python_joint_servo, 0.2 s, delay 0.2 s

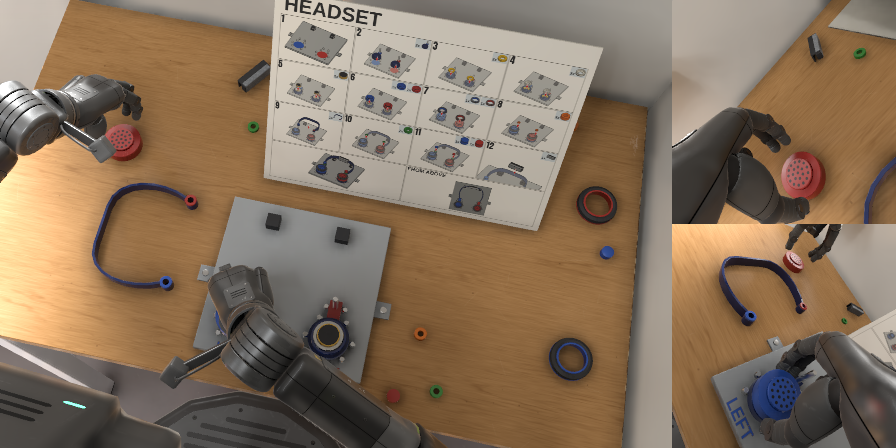R joints 16 23 -59 128 6 -82 32, 287 4 42, -1 1 -100, 82 57 -1, 52, tips 14 12 124, 24 79 126, 6 79 126, -10 42 56, -22 41 51. L joints 29 39 -32 96 37 -64 15, 520 249 48, 0 0 -100, -97 26 0, 61, tips 15 -9 125, 24 -85 126, 6 -84 126, -10 -40 66, -21 -39 60. Torso joints 302. Base. Camera 55 -177 1083, 35 7 -93, 21 -98 1
right.servo_j([0.271, 0.395, -1.025, 2.234, 0.103, -1.431, 0.561])
right.gripper.move(0.052)
right.move_thumb(0.014, 0.012, 0.124)
right.move_index(0.024, 0.079, 0.126)
right.move_middle(0.006, 0.079, 0.126)
right.move_ring(-0.010, 0.042, 0.056)
right.move_little(-0.022, 0.041, 0.051)
left.servo_j([0.507, 0.685, -0.559, 1.679, 0.654, -1.110, 0.269])
left.gripper.move(0.061)
left.move_thumb(0.015, -0.009, 0.125)
left.move_index(0.024, -0.085, 0.126)
left.move_middle(0.006, -0.084, 0.126)
left.move_ring(-0.010, -0.040, 0.066)
left.move_little(-0.021, -0.039, 0.060)
torso.move(0.302)
base.move(0.000, 0.000, 0.000)

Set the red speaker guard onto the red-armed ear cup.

right.servo_j([0.561, 0.553, -1.110, 2.098, 0.831, -1.150, -0.142])
right.gripper.move(0.059)
right.move_thumb(0.014, 0.008, 0.124)
right.move_index(0.024, 0.083, 0.125)
right.move_middle(0.006, 0.084, 0.126)
right.move_little(-0.021, 0.041, 0.051)
left.move_index(0.024, -0.084, 0.126)
